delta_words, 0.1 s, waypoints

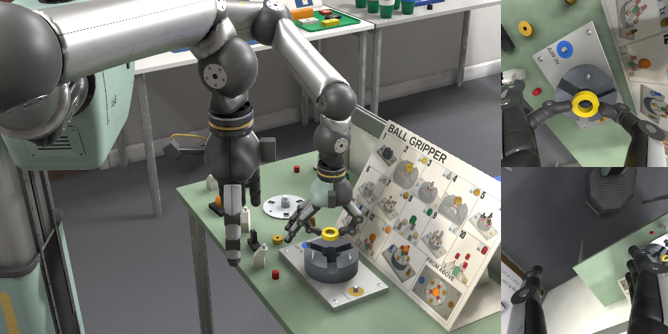R -41 502 792, 0 100 0, 5 0 100, 126, tips 0 -75 145, 23 74 147, 0 74 147, -23 74 147. L 138 803 1204, -1 100 1, 100 1 -8, 35, tips 0 28 129, 23 -91 138, 0 -24 130, -23 -90 138. Base. Camera 897, -2 46 89, 100 4 0

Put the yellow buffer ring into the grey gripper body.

R away 1i500500500 L right 4 down 14 near 14 tipaway 0 close 14t500498499i500500500m500503499r500500500 B500500500
